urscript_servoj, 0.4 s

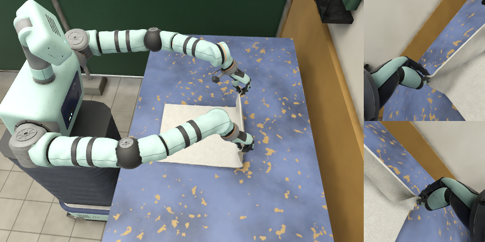R joints 104 30 -86 44 -126 68 -148, 761 -103 112, 3 -1 -100, 99 -10 3, 0, tips 15 35 103, 18 49 106, 5 45 104. L joints 95 35 -56 49 81 -76 48, 760 139 146, 3 0 -100, -99 12 -3, 0, tips 13 -39 102, 18 -47 105, 2 -43 103. Torso joints 167. Base. Camera 612 -588 979, -8 56 -82, 100 8 -4
servoj([1.8229, 0.5167, -1.4929, 0.7651, -2.2072, 1.1807, -2.5821]) # right
rq_move(255) # right
set_thumb([0.015, 0.035, 0.103]) # right
set_index([0.018, 0.049, 0.106]) # right
set_middle([0.005, 0.045, 0.104]) # right
servoj([1.6554, 0.6089, -0.9700, 0.8492, 1.4219, -1.3292, 0.8452]) # left
rq_move(255) # left
set_thumb([0.013, -0.039, 0.102]) # left
set_index([0.018, -0.047, 0.105]) # left
set_middle([0.002, -0.043, 0.103]) # left
set_torso([0.167])
set_base([0.000, 0.000, 0.0000])

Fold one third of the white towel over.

servoj([1.8257, 0.5941, -1.5114, 0.9404, -2.2283, 1.2314, -2.5030]) # right
set_thumb([0.019, 0.069, 0.082]) # right
set_index([0.016, 0.022, 0.091]) # right
set_middle([0.004, 0.034, 0.098]) # right
servoj([1.6123, 0.7148, -1.0060, 1.0777, 1.4725, -1.4070, 0.9937]) # left
set_thumb([0.018, -0.069, 0.082]) # left
set_index([0.016, -0.024, 0.092]) # left
set_middle([0.004, -0.036, 0.099]) # left
